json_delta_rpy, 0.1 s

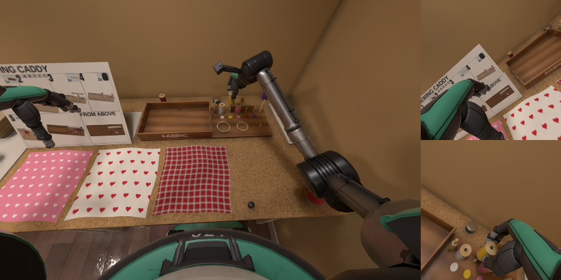R 624 -116 913, 6 7 -100, 100 0 6, 21, tips 15 28 124, 24 64 126, 6 64 125, -10 43 56, -22 42 51. L 380 371 1020, 0 1 -100, -100 0 0, 96, tips 15 12 123, 21 -106 124, 4 -106 125, -13 -107 122, -28 -104 102. Base. Camera 125 -3 1297, 57 -2 -82, -4 -100 0

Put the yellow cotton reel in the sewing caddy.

{"right": {"position": {"x": -1.0, "y": 0.3, "z": -1.9}, "rotation": {"roll": 0.2, "pitch": -0.1, "yaw": 0.1}, "grip": 0.06}}
